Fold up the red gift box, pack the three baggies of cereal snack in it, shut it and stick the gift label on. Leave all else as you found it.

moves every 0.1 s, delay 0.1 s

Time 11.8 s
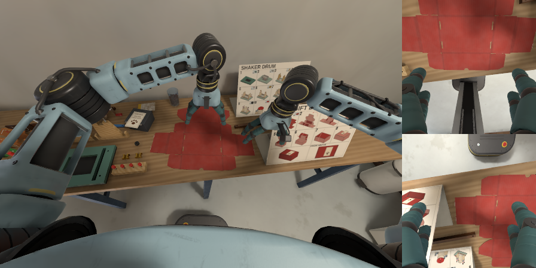C555 R553602322500600500400500499112t519434631i519566631m481566631r481434631e615555277 L500592334500600500600500501112t519566631i519434631m481434631r481566631e430547304 E500555

hold
hold
hold
hold
hold
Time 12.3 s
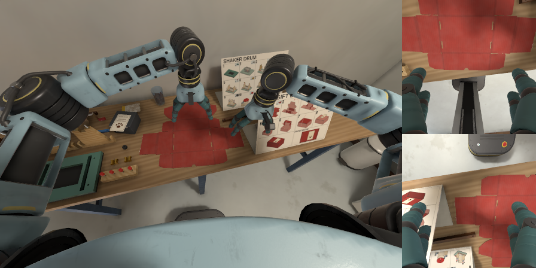C556 R546602326500600500400500491112t519434631i519566631m481566631r481434631e611554287 L492591334500600500600500509112t519566631i519434631m481434631r481566631e425547299 E495556

hold
L500500498500500499500
L503501495498500497500
L508502490495500493500e497500499
L515502484492500488500e496500499
L522502477488500482500e492501498
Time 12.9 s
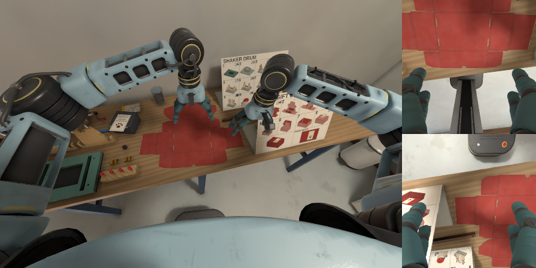C556 R546602326500600500400500491112t519434631i519566631m481566631r481434631e611554287 L493592333504600497599496509112t519566631i519434631m481434631r481566631e424547298 E495556

Re499499501 L530499470484499476500e490503497
Re499498501 L536494465480496471500e487504496
Re499500501 L541486461476493466500e484505495
L544474461471488462500e481506495
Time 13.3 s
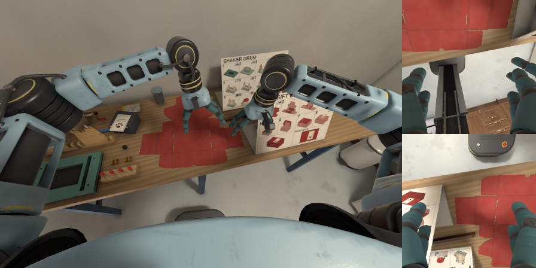C556 R546602326500600500400500491112t519434631i519566631m481566631r481434631e611554287 L504592323529594481595473514112t519566631i519434631m481434631r481566631e422548298 E495556

L545462465467483459500e479507493
L543449475462476457500e478507492
L538439490458469457500e475507490
L529434509453462459500e475507489
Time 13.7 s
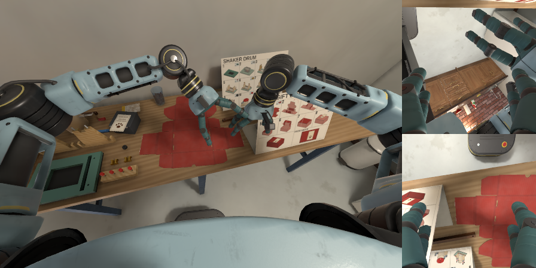C556 R546602326500600500400500491112t519434631i519566631m481566631r481434631e611554287 L520579312570561462571446545112t519566631i519434631m481434631r481566631e416549296 E495556

L517437532449455462500e474510487
L502448555445450467500e474510486
L485468574441445473500e473510484
L467495587437441481500e473508483
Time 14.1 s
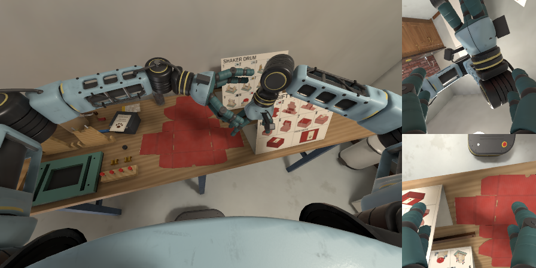C556 R546602326500600500400500491112t519434631i519566631m481566631r481434631e611555287 L526559323598510485517466592112t519566631i519434631m481434631r481566631e408551292 E495556

L450525591435438490500e475507483
L435553582435438500500e476507482
L426572561438441509500e478503483
L422581534443449518500e482502485
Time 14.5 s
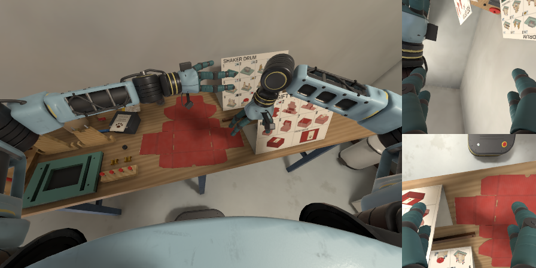C556 R546602326500600500400500491112t519434631i519566631m481566631r481434631e611555287 L511565353588509546454533582112t519566631i519434631m481434631r481566631e400552287 E495556

L422580507448457524500e485499487
L425571484451466528500e489497490
L429562465454474530500e490495491
L434550451457481530500e493497493
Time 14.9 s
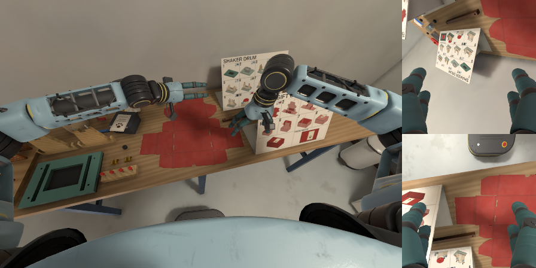C556 R546602326500600500400500491112t519434631i519566631m481566631r481434631e611554287 L487590357553558561417549526112t519566631i519434631m481434631r481566631e394553282 E495556

L439538442459486529500e494497494
L445527438462491527500e495496495
L451517439465495524500e496496496
L458509443469498521500e497497497
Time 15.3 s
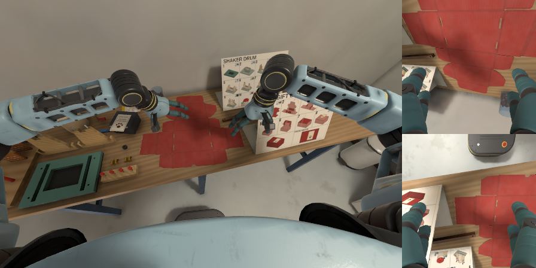C556 R546602326500600500400500491112t519434631i519566631m481566631r481434631e611555287 L467603339523591534404526496112t519566631i519434631m481434631r481566631e391552279 E495556

L465503449474499518500e498497498
L472499458478501515500e500498500
L479498467483501511500
L485498478488501508500
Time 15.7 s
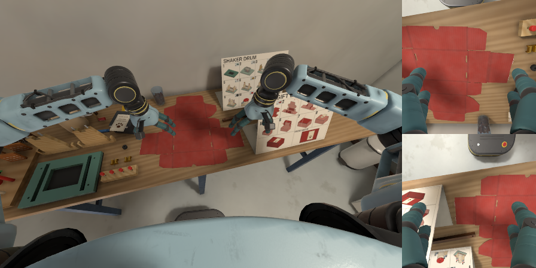C556 R546602326500600500400500491112t519434631i519566631m481566631r481434631e611555287 L456605323505600508401506490112t519566631i519434631m481434631r481566631e389551277 E495556

hold
L496499493
hold
hold
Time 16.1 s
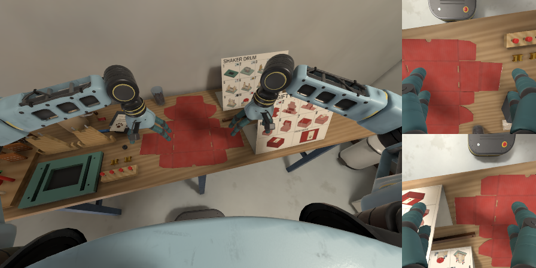C556 R546602326500600500400500491112t519434631i519566631m481566631r481434631e611555287 L453605319500600500400500491112t519566631i519434631m481434631r481566631e389550277 E495556

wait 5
L500499498
hold
hold
hold
R493504503 L503506494503508503500t500495500i500505500m500505500r500495500
R484509508 L508513489506516507500t500488500i500512500m500512500r500488500
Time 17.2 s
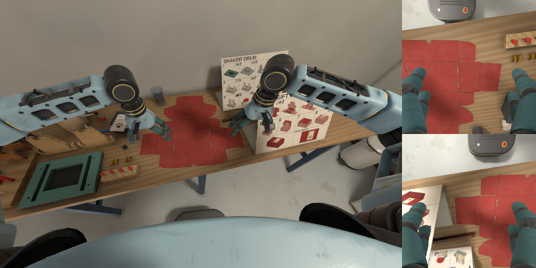C556 R546602326500600500400500491112t519434631i519566631m481566631r481434631e611555287 L453604319500600500400500491112t519566631i519434631m481434631r481566631e389550277 E495556

R471516516 L512520483509523510500t500488500i500512500m500512500r500488500
R460522523 L514523480511527512500t500489500i500511500m500511500r500489500
R451526528 L515525478511530513500t500489500i500511500m500511500r500489500
R446529530 L515526478512531514500t500489500i500511500m500511500r500489500
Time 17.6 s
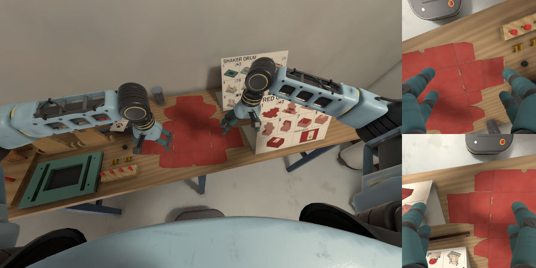C556 R537607332500600499400500491112t519434631i519566631m481566631r481434631e605557293 L456611314490599511402488515087t519551631i519448631m481448631r481552631e391552279 E495556

R444530530 L516526478512531514500t500489500i500511500m500511500r500489500
R444530531 L516526477512531514500t500489500i500511500m500511500r500489500
R444531531 L516526477512531513500t500489500i500511500m500511500r500489500
R444531531e436510520 L516526477512531513500t500489500i500511500m500511500r500489500
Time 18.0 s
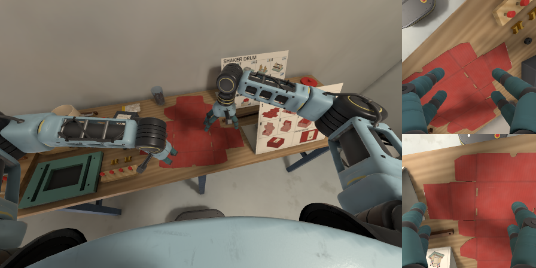C556 R519617342500600499400500491112t519434631i519566631m481566631r481434631e588562303 L461619308481594528415470544060t519537631i519461632m481461632r481539632e396555284 E495556

R445530530 L515527477511531513500t500495500i500506500m500506500r500490500e527508518
R448528529502500500500 L515527477511531514500t500496500i500505500m500505500r500495500e530510519
R456523525 L515527477511532514500t500497499i500504499m500504499r500496499
R466518519 L515526477512532514500t500491498i500513497m500513497r500489497
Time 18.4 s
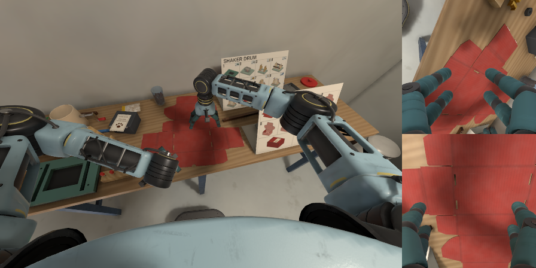C556 R502626352500600499400500491112t519434631i519566631m481566631r481434631e568565309 L466628302480586547440451564044t519529631i519469632m481469632r481530632e405558289 E495556

R479511511 L515526477512531514500t500500499i500502500m500502500r500499500
L515526477512531513500t500502500
L515525479511529513500t500504501r500504501
L513522481509526511500
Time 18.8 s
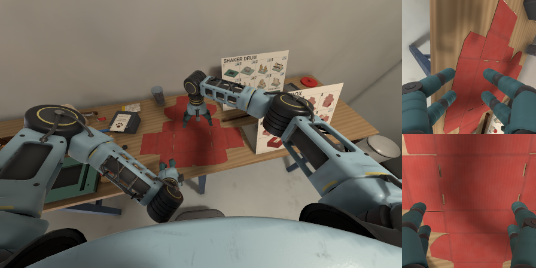C556 R495630356500600500400500491112t519434631i519566631m481566631r481434631e556566309 L471636295487576564473435572038t519527630i519473631m481473631r481527631e417563295 E495556

L509515487506518508500
hold
L502503496
hold
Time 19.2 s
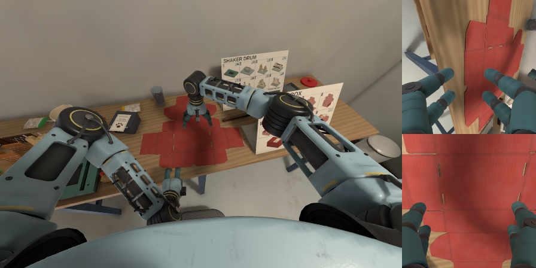C556 R495630356500600500400500491112t519434631i519566631m481566631r481434631e555566309 L474641292493571571493429570040t519528631i519472631m481472631r481528631e426567297 E495556

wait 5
R501500499
hold
hold
R501507499
R501515499
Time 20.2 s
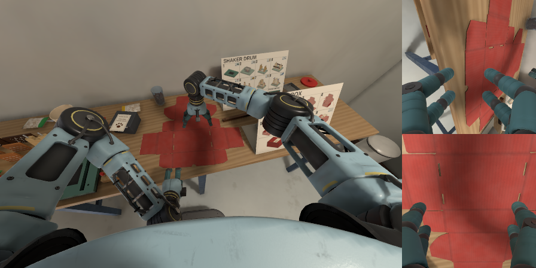C556 R495630356500600500400500491112t519434631i519566631m481566631r481434631e556566309 L474641292493571570493429570040t519528631i519472631m481472631r481528631e427567297 E495556

R501528499
R501539498
R501546498
R501548498500500500500
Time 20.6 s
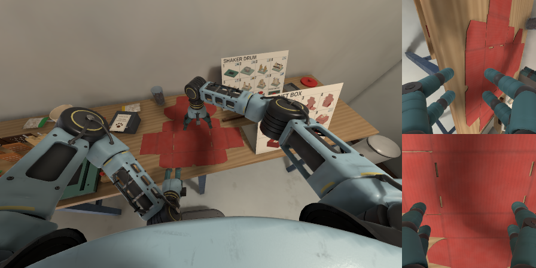C556 R496637356500600500400500491112t519434631i519566631m481566631r481434631e554569308 L474641292493571570493429570040t519528631i519472631m481472631r481528631e427567297 E495556

R501542498
R501534498
R501526498
R501520498
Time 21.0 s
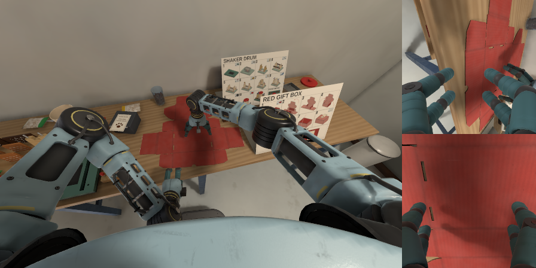C556 R496652356500600499400500491112t519434631i519566631m481566631r481434631e549576305 L474641292493571570493429570040t519528631i519472631m481472631r481528631e427567297 E495556

R501513498
hold
hold
hold
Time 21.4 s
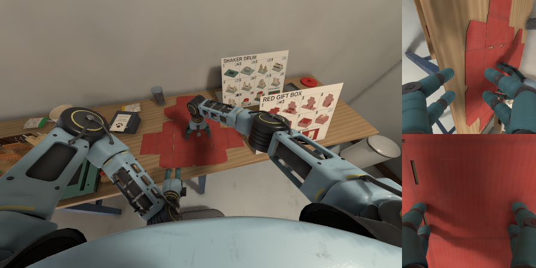C556 R496657356500600500400500491112t519434631i519566631m481566631r481434631e547578304 L474641292493571570493429570040t519528631i519472631m481472631r481528631e427567297 E495556

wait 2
R500501499
R500503499
R500505498
R501505498
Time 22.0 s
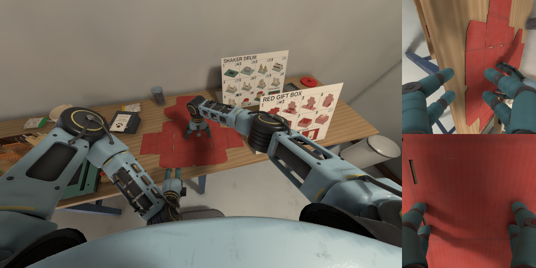C556 R496657356500600500400500491112t519434631i519566631m481566631r481434631e547578304 L474641292493571570493429570040t519528631i519472631m481472631r481528631e427567297 E495556

R501505498
R501505498
hold
hold
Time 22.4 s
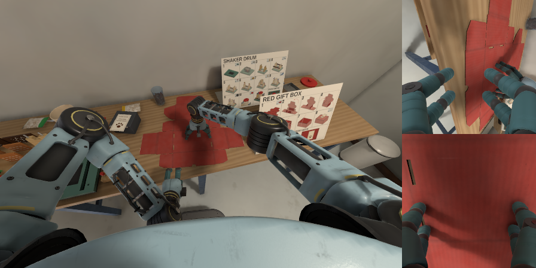C556 R496658356500600500400500491112t519434631i519566631m481566631r481434631e546578304 L474641292493571571493429570040t519528631i519472631m481472631r481528631e427567297 E495556

hold
R501504498
R503503493
R506503487
R508504481
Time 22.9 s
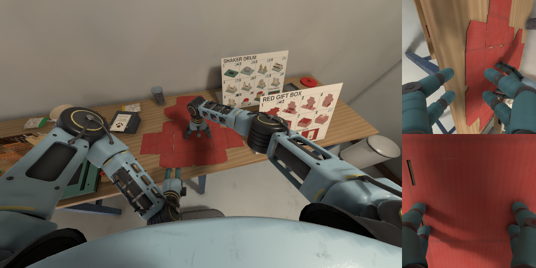C556 R496658356500600500400500491112t518434631i519567631m481567631r481434631e546578304 L474641292493571570493429570040t519528631i519472631m481472631r481528631e427567297 E495556

R510504478
R510503477i500498501m500498501
R510503477t501501501r500501501
R510504477
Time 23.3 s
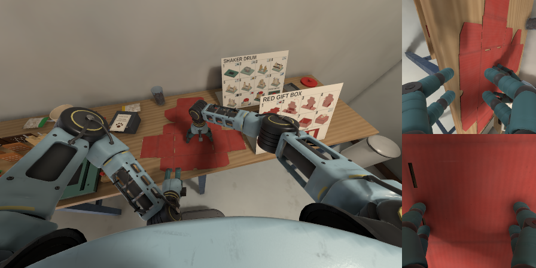C556 R498658350500600501400500491112t518433631i519568630m481568630r481433631e555580305 L474641292493571571493429570040t519528631i519472631m481472631r481528631e427567297 E495556

R509504477i500497501m500497501
R509504477i500496501
R509504477t500502500m500496501r500503500
R508504476i500496502
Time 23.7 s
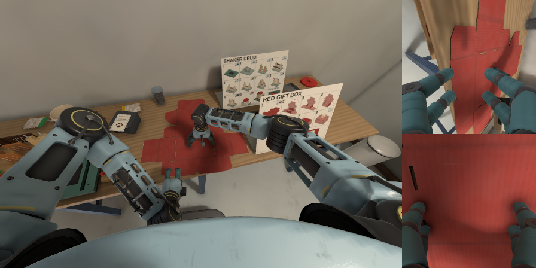C556 R501658344500600501400500491112t519433631i519567630m481567631r481433631e562581304 L474641292493571570493429570040t519528631i519472631m481472631r481528631e427567297 E495556

R507504476t500503501m500496502
R506504476t501503501i500496502r500503501
R506504477
R504504483i500495502
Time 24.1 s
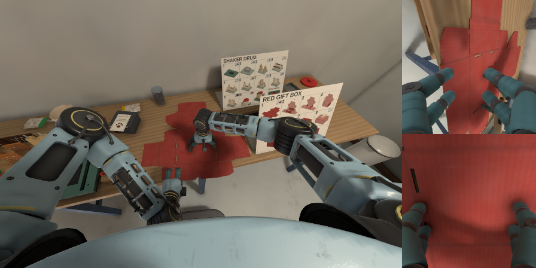C556 R502658337500600501400500491112t518434631i519567631m481567631r481434631e567581303 L474641292493571570493429570040t519528631i519472631m481472631r481528631e427567297 E495556

R503504489
hold
hold
hold
Ri500495502
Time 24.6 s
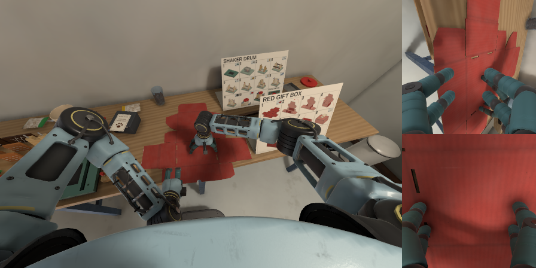C556 R503658335500600500400500491112t519434631i519567631m481567631r481434631e570582303 L474641292493571570493429570040t519528631i519472631m481472631r481528631e427567297 E495556

R501507496m500496502r500501502
R501508496
R501510496m500496501
Rm500496501r500502501
R502510497t500502501
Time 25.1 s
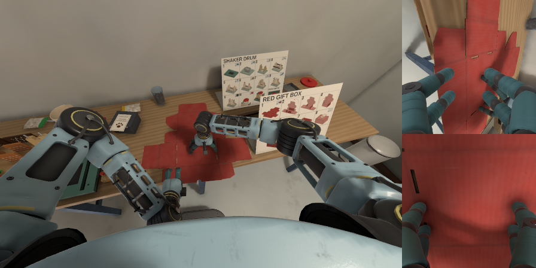C556 R503658335500600501400500491112t519434631i519566631m481566632r481433632e569582303 L474641292493571571493429570040t519528631i519472631m481472631r481528631e427567297 E495556

Ri500495501m500496501
Rr500503500
hold
R503510497
Ri500495502r500504501
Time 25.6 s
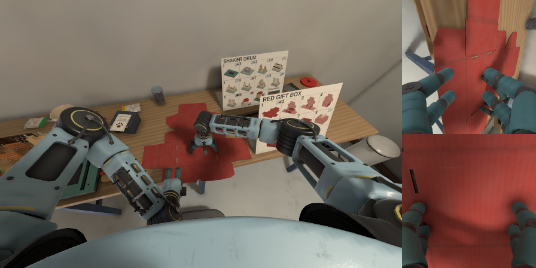C556 R503659335500600500400500491112t518433631i519566631m481566631r481433630e569582303 L474641292493571571493429570040t519528631i519472631m481472631r481528631e427567297 E495556

hold
R502510497t500504502
Rm500496502 L501501500
Ri500495503r500504502 L504509498
Rt501504502 L508518496
L512530494
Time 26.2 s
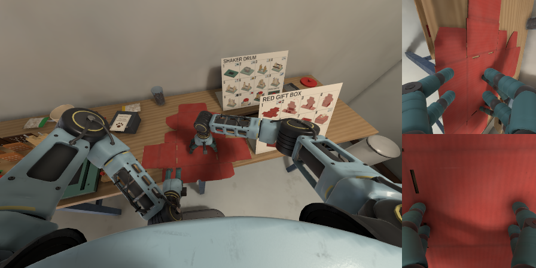C556 R503659335500600500400500491112t518433631i519566631m481566631r481433631e569582303 L474642292493571571493429570040t519528631i519472631m481472631r481528631e427567298 E495556

R502511497i500494502 L514539493
Rr500504502 L512540496
L507537500500500500500e507525490
Rt500505501 L503526509e494517491
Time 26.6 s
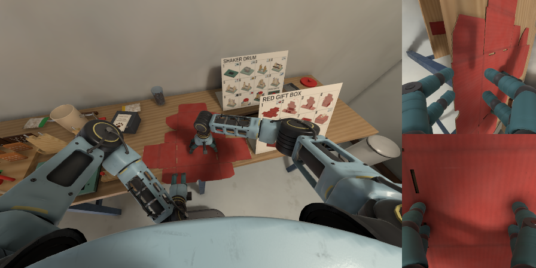C556 R503658335500600500400500491112t519433631i519566631m481566631r481433631e569582303 L478654290493570571493429570040t519528631i519472631m481472631r481528631e432576296 E495556

L500515516e483510492
Rr500505502 L498500518498500499500e476500495
L498487517496500499500e476489500
L498477514493500499500e477479504
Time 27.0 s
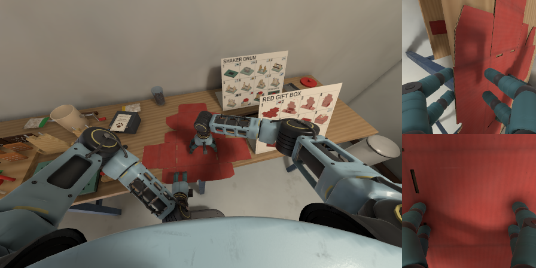C556 R503659335500600500400500491112t519434631i519566631m481566631r481433631e569582303 L478659295493571570493430571040t519528631i519472631m481472631r481528631e429580293 E495556

L499472513490500499500e476472506
L498470515486500499500
Rt501504502 L498471519482500499500i500503499m500503499
Rm500495502 L498473524479500498500i500505499m500504499
